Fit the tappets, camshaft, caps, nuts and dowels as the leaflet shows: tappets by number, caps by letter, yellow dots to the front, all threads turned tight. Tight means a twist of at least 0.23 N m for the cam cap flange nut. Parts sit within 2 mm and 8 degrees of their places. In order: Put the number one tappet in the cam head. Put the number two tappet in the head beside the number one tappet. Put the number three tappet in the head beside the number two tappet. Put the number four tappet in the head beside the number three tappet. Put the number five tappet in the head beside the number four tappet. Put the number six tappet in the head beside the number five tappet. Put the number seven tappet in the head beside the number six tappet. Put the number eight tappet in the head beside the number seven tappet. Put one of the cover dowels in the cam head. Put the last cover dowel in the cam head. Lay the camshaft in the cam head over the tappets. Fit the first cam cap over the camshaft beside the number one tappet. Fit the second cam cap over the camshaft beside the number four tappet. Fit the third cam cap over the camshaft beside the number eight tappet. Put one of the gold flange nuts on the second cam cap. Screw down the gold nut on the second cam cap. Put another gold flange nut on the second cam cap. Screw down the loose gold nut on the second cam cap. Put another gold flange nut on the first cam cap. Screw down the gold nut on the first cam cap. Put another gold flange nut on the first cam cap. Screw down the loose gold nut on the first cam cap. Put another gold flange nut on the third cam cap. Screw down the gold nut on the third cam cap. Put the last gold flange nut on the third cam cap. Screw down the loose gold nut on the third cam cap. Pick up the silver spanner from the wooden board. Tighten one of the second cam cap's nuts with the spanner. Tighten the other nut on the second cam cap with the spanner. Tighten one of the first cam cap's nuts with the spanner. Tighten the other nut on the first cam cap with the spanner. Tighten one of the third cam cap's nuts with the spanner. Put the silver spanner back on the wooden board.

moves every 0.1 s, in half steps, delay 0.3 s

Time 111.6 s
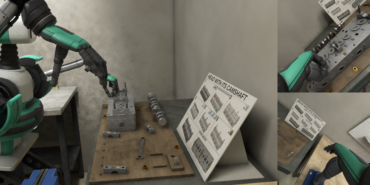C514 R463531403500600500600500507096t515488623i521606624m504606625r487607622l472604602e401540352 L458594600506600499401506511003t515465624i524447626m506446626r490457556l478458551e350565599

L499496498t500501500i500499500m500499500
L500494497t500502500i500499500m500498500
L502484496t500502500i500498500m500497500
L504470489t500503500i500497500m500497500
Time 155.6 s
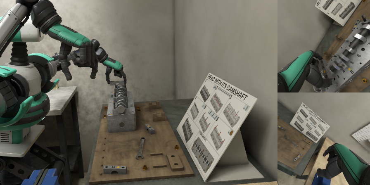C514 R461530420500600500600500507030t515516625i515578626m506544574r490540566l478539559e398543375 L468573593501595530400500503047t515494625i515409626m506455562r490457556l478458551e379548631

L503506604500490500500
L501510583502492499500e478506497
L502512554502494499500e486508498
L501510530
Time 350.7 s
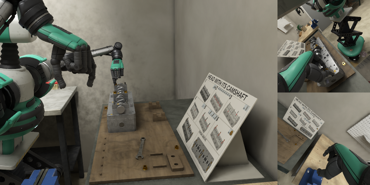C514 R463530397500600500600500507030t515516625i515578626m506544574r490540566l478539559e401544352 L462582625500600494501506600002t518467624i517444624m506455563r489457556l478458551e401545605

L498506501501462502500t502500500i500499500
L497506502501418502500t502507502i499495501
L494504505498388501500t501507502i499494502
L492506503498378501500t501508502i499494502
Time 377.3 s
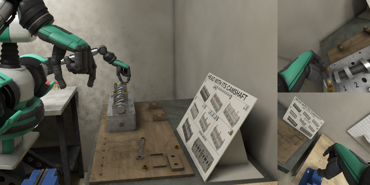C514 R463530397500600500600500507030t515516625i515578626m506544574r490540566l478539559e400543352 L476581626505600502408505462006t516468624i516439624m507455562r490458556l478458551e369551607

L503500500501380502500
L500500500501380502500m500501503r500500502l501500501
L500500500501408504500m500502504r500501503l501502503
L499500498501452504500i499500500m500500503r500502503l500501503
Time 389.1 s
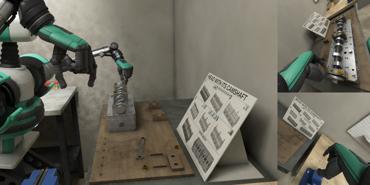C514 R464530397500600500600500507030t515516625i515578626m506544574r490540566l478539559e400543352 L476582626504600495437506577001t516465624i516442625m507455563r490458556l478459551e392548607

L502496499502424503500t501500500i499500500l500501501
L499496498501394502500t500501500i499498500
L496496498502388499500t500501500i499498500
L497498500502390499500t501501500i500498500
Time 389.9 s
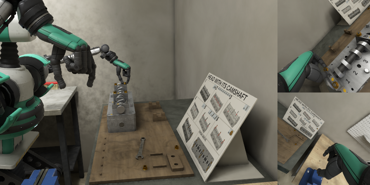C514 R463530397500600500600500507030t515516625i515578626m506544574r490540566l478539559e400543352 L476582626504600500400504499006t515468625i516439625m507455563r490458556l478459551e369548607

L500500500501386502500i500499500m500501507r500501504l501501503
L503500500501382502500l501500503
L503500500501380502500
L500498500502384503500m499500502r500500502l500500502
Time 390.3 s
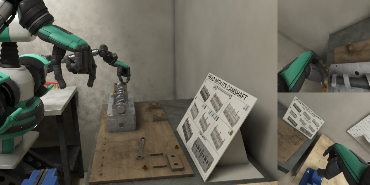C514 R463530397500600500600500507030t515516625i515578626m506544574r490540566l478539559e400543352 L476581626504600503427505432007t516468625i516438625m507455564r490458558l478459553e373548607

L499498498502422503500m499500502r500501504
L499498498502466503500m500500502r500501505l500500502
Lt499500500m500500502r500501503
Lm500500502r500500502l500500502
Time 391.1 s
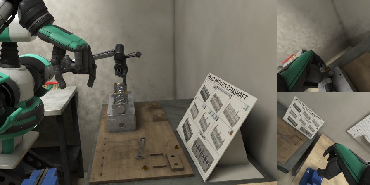C514 R463530397500600500600500507030t515516625i515578626m506544574r490540566l478539559e400543352 L476581626500600506505506400007t515469625i516438625m506457573r490460565l478460558e393549607

Lt500494500i500505500
L500504500t500497499i500503499
L500504500498520501500t501492497i501508497m500500498r500500499l500500498
L500504500498564501500t502488495i502513495m500500497r500500497
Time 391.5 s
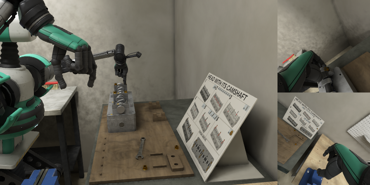C514 R463530397500600500600500507030t515516625i515578626m506544574r490540566l478539559e400543352 L476582626500600506504506400002t515466625i516440626m506457574r490460566l479461560e393549607

L498502501499602498500t502487495i502513495m500500497l501500497
L497500500499618498500i502513496m500500497r500500497
L497500500499618498500i502512496m500500497r500500497l501499497e408498496
L500500500499614498500t500488497m500500497r500500497
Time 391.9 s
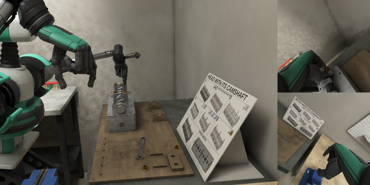C514 R464530397500600500600500507030t515516625i515578626m506544574r490540566l478539559e400543352 L476582626500600505477505403000t515464624i516441625m506456572r490460564l479461558e383548608

L502500499498610497500t500489497m500500497r500500497l500500498
L501500502499608498500i502514495m500500497r500500497l500500498
L501500502499606498500
L501500502499606496500m500500497r500499498l500499498
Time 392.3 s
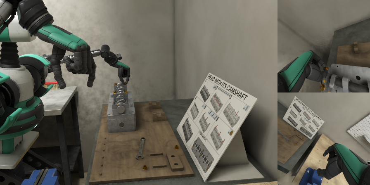C514 R463530397500600500600500507030t515516625i515578626m506544574r490540566l478539559e400543352 L476582626503600503414504449000t515464624i516441625m507456568r490460560l479460555e369548607

L503500500498608497500
L502498499499612498500
L502500499500616500500m500499498r499499499l500499499
L503498498500588497500
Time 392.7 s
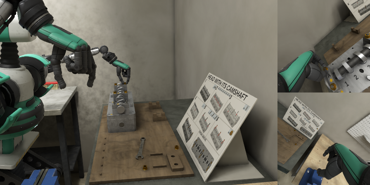C514 R463530397500600500600500507030t515516625i515578626m506544574r490540566l478539559e400543352 L476582626505600499402505520000t515464624i516441625m507456565r491460557l479459552e375548607

L502498496499542498500
Li502511496r500498499
hold
Lt500488496i502510497
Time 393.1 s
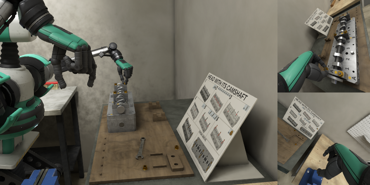C514 R464530397500600500600500507030t515516625i515578626m506544574r490540566l478539559e400543352 L476582626504600496436506576001t516465625i516442625m507455563r490459556l478458551e392548607

L500498497501468502500t500495499i501505499r500501500
L500496497501422502500t501500500i499500500
L497496500501392502500t500501500i499498500
L497498500500388500500t501501500i500498500e399500497
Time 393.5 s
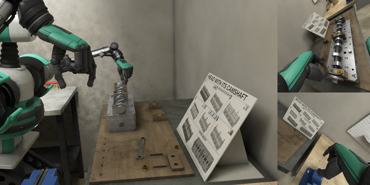C514 R463530397500600500600500507030t515516625i515578626m506544574r490540566l478539559e400543352 L476582626504600496436506576002t515465625i516442625m507455563r490457556l478458551e390548607

L499500498500390500500t501501500i500498500
L502498499502392499500t501502499i500499499
L500500500502394499500i499499499
L502498499502394499500t500501500e504502502
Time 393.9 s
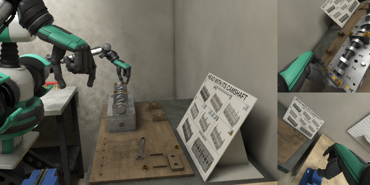C514 R463530397500600500600500507030t515516625i515578626m506544574r490540566l478539559e400543352 L476582626504600499401504516006t515468625i516439626m507455563r490458556l478458551e371548607

L499498498502392499500t500501500i500499500m500501505r500502503l500502504
L502496499503388500500m500501504r500501506l500501503
L501498502501382502500l500501502
L503500500501380502500m500500502l500500502
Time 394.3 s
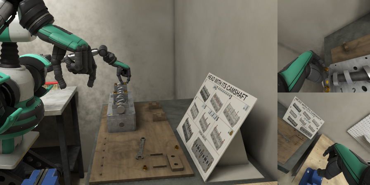C514 R463530397500600500600500507030t515516625i515578626m506544574r490540566l478539559e400543352 L476582626504600502422505438008t515469624i515438625m507456564r490459557l478459552e370548607

L500498500502386503500r500500502l500500503
L499498498502426503500m500500502r500500502
L499498498502468503500m500500502r500500502
Lr500500502l500500502
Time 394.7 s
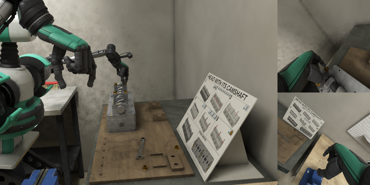C514 R463530397500600500600500507030t515516625i515578626m506544574r490540566l478539559e400543352 L476582626502600504482504402008t515470624i516437625m507456567r490459562l478460555e389549607

Lm499500502r500500502
Lm499500502r500500502l501500501
Lm500500502l501501501
Lt500496500i500503500m500500504l501501501
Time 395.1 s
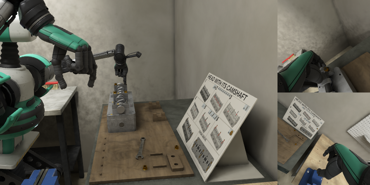C514 R463530397500600500600500507030t515516625i515578626m506544574r490540566l478539559e400543352 L476581626500600505505505400008t515470624i516437625m507456570r490460565l478460558e393549607

L500502500
Lt499496500i500503500
L500504500t500496500i500499500
L500502500500526500500t500499500i500501500
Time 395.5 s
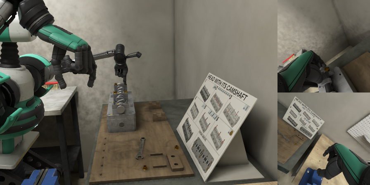C514 R464530397500600500600500507030t515516625i515578626m506544574r490540566l478539559e400543352 L476582626500600505505505400005t516468624i516438625m506457573r490460566l479461559e393549607

L500502500498570501500t501495498i501506498m500500499r500500499l500500499
L497500502498604501500t501490497i501511497m500500497r500500497l500500497
L496498501499618498500t501489496i502511496
L497498500499618498500m500500497r500500497l501500497e408498496
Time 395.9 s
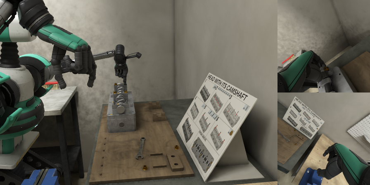C514 R464530397500600500600500507030t515516625i515578626m506544574r490540566l478539559e400543352 L476582626500600505493505400003t515466624i516439625m506456574r490460566l479461559e388549607

L500498500499614498500t499490496i502511496m500500497r500500497
L501498502499612496500t499491497m500500497r500500497l501499498
L501498502499608496500m500500497r500500497l500500498
L500498503499606496500
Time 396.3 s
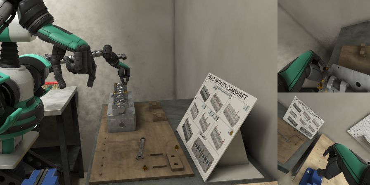C514 R463530397500600500600500507030t515516625i515578626m506544574r490540566l478539559e400543352 L476582626502600503424504435000t516463623i516440625m506456571r490460562l479461556e371548607

L501498502499606498500t499490497m500500497r500499497l500500498
L503498500499608498500
L503498500499612498500m500500497l500499498
L502498499499614498500m500500497r499499498
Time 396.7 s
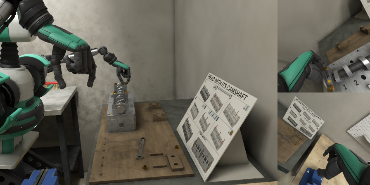C514 R463530397500600500600500507030t515516625i515578626m506544574r490540566l478539559e400543352 L476582626504600500400504504000t516464623i516441625m506456567r490460559l479460554e372548607

L502498499498584497500
hold
L500498497500510500500m500499499r500498499l500499499
hold
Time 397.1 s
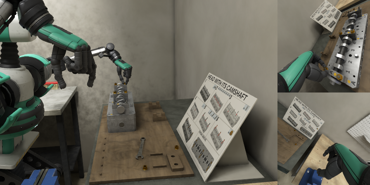C514 R463530397500600500600500507030t515516625i515578626m506544574r490540566l478539559e400543352 L476582626504600497430505572001t516465624i516441624m507456563r490458557l478459551e391548607

hold
L502496499501452502500t499490497i501508498
L502494499501406502500t500496499i501503499
L497494500500386500500t500499500i500499500
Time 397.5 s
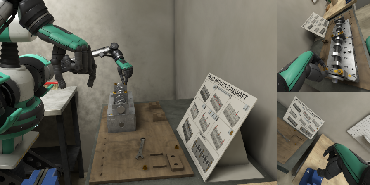C514 R463530397500600500600500507030t515516625i515578626m506544574r490540566l478539559e400543352 L476582626504600496437505578001t516465624i516442624m507455562r490457556l478458550e393548607

L497496500499388498500t502501500i500498500e409502497
L499498498499392498500i499498500
L502500499500394497500t501501500
L500502500500396500500
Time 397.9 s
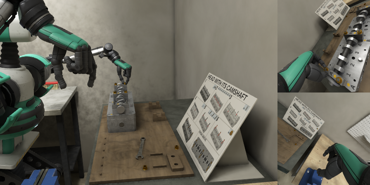C514 R463530397500600500600500507030t515516625i515578626m506544574r490540566l478539559e400543352 L476582626504600499404504529004t514466624i516440625m507455562r490457555l478458550e373548607

L499500498500394500500
L500498500501390502500t500502500m500500502r500501502l500501502
L502500499501384502500m500500504r500500503l501503503
L501500502501380502500r500500503
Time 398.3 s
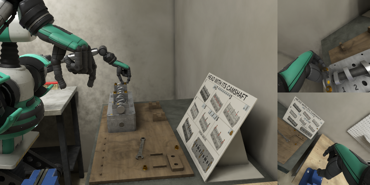C514 R463530397500600500600500507030t515516625i515578626m506544574r490540566l478539559e400543352 L476582626504600502414505449005t516467624i516439625m507455562r490457555l478458550e369547607

L501502502501378502500m500500502r500500502l500500502
L500500500501396502500m500500502l500499502
L499502498501438504500i500499500r500500502l500500503
Lm500502505r500503504l501500504
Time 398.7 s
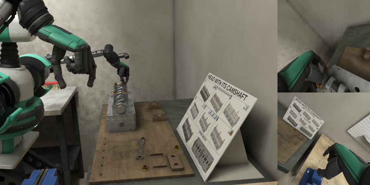C514 R463530397500600500600500507030t515516625i515578626m506544574r490540566l478539559e400543352 L476581626503600505478505403007t516469624i516438625m507455566r490457559l478461554e385548608

Ll501500504
Lm500501504r500500502l500500502
Lr500500502l500500502
Lt500499500m499499503r500500503
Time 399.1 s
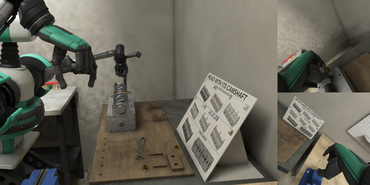C514 R464530397500600500600500507030t515516625i515578626m506544574r490540566l478539559e400543352 L476582626500600506505506400007t516469624i516437625m507457569r490459562l479461557e393549607

Lt499495500i500503500
hold
L499502498t500495500i500503500
L498502501500502500500t500501500i500503501
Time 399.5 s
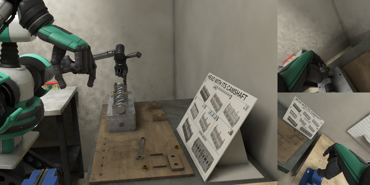C514 R463530397500600500600500507030t515516625i515578626m506544574r490540566l478539559e400543352 L476582626500600505505505400007t516469624i516437625m506457573r490460565l478461560e394550607

L498502501500538500500t500498499i500501500
L498502501500582500500t501493498i501505498m500500499r500500499l500500499
L497500500499612498500t501488496i501509496m500500497r500500497l501500497
L497500500497620500500t501486496i502510496e396492500
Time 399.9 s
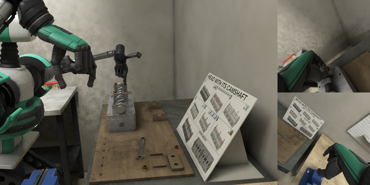C514 R463530397500600500600500507030t515516625i515578626m506544574r490540566l478539559e400543352 L476582626500600505502505400003t515466625i516440626m506456574r490460566l479461560e391549607

L498500501499618498500m500500497r500500497l501500497
L501500502499612498500t499489496i502512496m500500497r500500497
L501500502500608497500m500500497r500500497l500500498
L501500502498606497500m500500497r500500497l500500498
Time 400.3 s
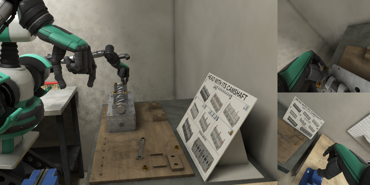C514 R463530397500600500600500507030t515516625i515578626m506544574r490540566l478539559e400543352 L476582626502600504433504426000t516463624i516440625m506456571r490460563l479461557e372547607

L501500502498606497500
L501498502498608497500t499490497m500500497r500499497l500499498
L503498500500610497500
L503498500500614497500m500500497l500499498
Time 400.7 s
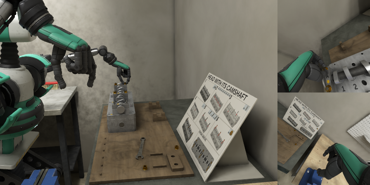C514 R463530397500600500600500507030t515516625i515578626m506544574r490540566l478539559e400543352 L476582626504600500400504500000t516463624i516440625m506456568r490460559l479460554e370547607

L502500499499608498500m500500497r499499498l500499498
L503500498499570498500
hold
L500500497t498488496i502510496m500499499r500498499
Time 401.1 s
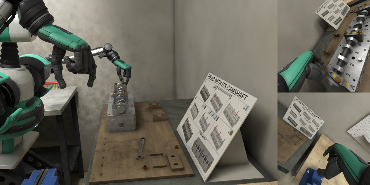C514 R463530397500600500600500507030t515516625i515578626m506544574r490540566l478539559e400543352 L476582626504600497422505562001t516464624i516441625m506456565r490459557l478459552e388548607

hold
L500498497500490500500t499491498i501507498r500499500
L502496499501450502500t501497500i500502500m500501500r500501500
L500496500501408502500t501500500i499499500
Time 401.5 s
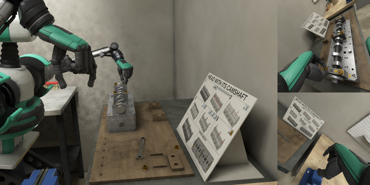C514 R463530397500600500600500507030t515516625i515578626m506544574r490540566l478539559e400543352 L476582626504600496437505577001t515465624i516442625m506455563r490457556l478459551e392548607

L497496500500388500500t501500499i499498500m500501501e389498500
L496498498500388500500t502501499i500498500
L499500498500392500500
L502498499502396499500e461498495
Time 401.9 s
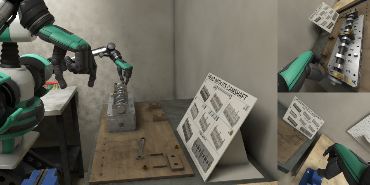C514 R463530397500600500600500507030t515516625i515578626m506544574r490540566l478539559e400543352 L476582626504600499407504536004t514467625i516440625m506456563r490458556l478459551e377548608

L502498499502396499500
L500498500502392499500t500502500m500500502r500501502l500501501
L500502500501388502500r500501504l501502503
L501498502503384500500i499500500m500500506r500501503l501501505
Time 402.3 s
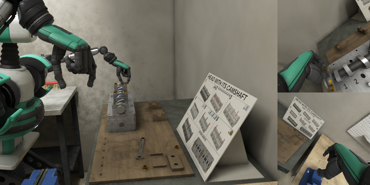C514 R463530397500600500600500507030t515516625i515578626m506544574r490540566l478539559e400543352 L476582626504600501404504473005t516468624i516439625m506456563r490458556l478459551e368547607

L501498502503382500500
L501500502501380502500m500501503r500500502l500500502
L500500500501400502500m500500502r500500503l500500502
L499500498501442504500i500499500m500500502r500500504
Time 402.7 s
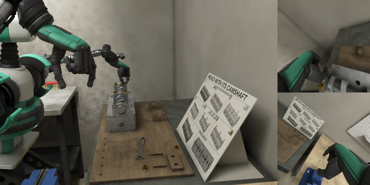C514 R463530397500600500600500507030t515516625i515578626m506544574r490540566l478539559e400543352 L476582626503600504451505413007t516469624i515438625m506457568r490459559l479460555e380548608

Lt499500500m500500502r500499503l500500502
Lm500500502r500500502
Lm500500502r500500502l500500501
Lm500500502l500500501
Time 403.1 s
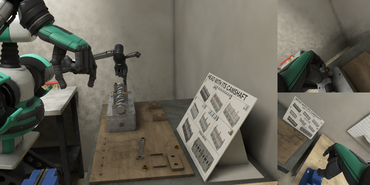C514 R464530397500600500600500507030t515516625i515578626m506544574r490540566l478539559e400543352 L476582626500600505505505400007t516469624i515437625m506457571r490459563l478460558e393550607

Lt500499500i500502500m500499502r500501502l501501501
L500502500t500496500i500504500
L500502500i500504500
L500502500t500496500i500505500
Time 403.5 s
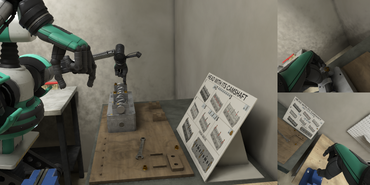C514 R463530397500600500600500507030t515516625i515578626m506544574r490540566l478539559e400543352 L476582626500600505505505400007t515469624i515437625m506457573r490459565l478460559e394550607

L500502500500506500500t501500500i500502500
L500502500500542500500t501495499i501506498m500500499r500499499l500500499
L498502501500586500500t501490497i502511496m500500497r500500497l500500498
L497500500499612498500t501488496i502512495l501500497
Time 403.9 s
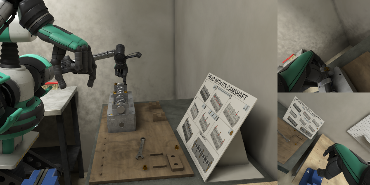C514 R463530397500600500600500507030t515516625i515578626m506544574r490540566l478539559e400543352 L476582626500600505504505400004t515467624i515440626m506456574r490460566l479461559e393550607

L497500500499620498500m500500497r500500497e398490499
L499498498499618498500t499488496i502512496m500500497r500500497l501499497
L500498500499614498500t497489497m500500497r500500497
L498498504500608497500m500500497r500500497l500500498
